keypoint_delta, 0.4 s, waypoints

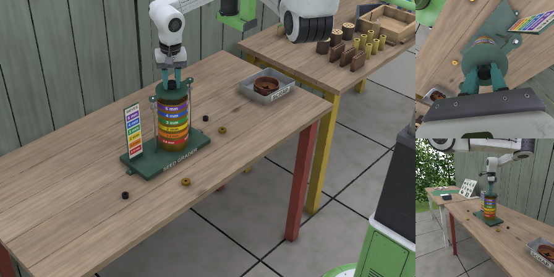R -105 933 1484, 0 100 0, -98 0 -19, 29. Base. Camera 1201, 1 62 79, 100 -1 0

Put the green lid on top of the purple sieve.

R500508500488501498511501502 B500500500
